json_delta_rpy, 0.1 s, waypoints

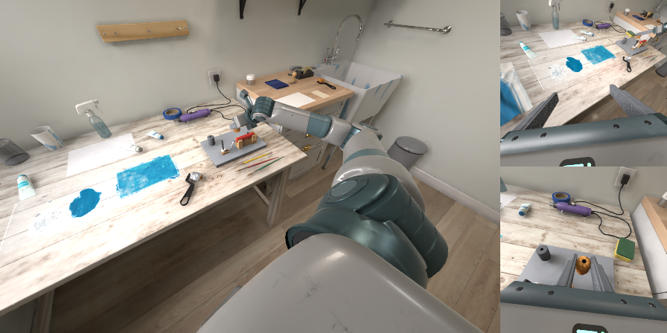R 672 -494 101, 76 -10 -64, -12 -99 0, 32. L 563 358 184, 45 -63 -63, -62 -73 30, 128. Base. Camera 112 -56 549, 50 -48 -72, -69 -72 0

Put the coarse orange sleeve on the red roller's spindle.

{"right": {"position": {"x": -23.2, "y": 81.8, "z": 37.1}, "rotation": {"roll": 0.2, "pitch": 0.3, "yaw": 9.5}, "grip": 0.01}, "left": {"position": {"x": 1.0, "y": 0.7, "z": 0.0}, "rotation": {"roll": 0.1, "pitch": 0.1, "yaw": -0.4}}, "base": {"forward": -0.2, "left": -0.1, "turn_left": 0.0}}
